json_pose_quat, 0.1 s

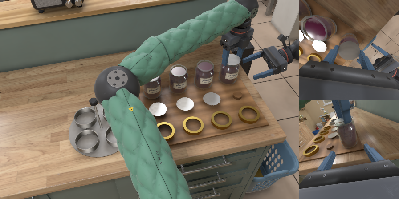R 820 -149 47, -2 97 -26, 100 2 0, 90. L 819 -56 119, -1 0 -100, 37 -93 0, 63. Camera 81 365 811, 65 -9 -75, -18 -98 -5
{"right": {"position": [0.820, -0.149, 0.047], "rotation": [0.434, -0.554, -0.567, -0.427], "gripper": 0.090}, "left": {"position": [0.819, -0.056, 0.119], "rotation": [0.002, -0.982, -0.188, 0.003], "gripper": 0.063}}

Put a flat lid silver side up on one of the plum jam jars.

{"left": {"position": [0.818, -0.056, 0.118], "rotation": [0.000, -0.982, -0.187, 0.003], "gripper": 0.073}}
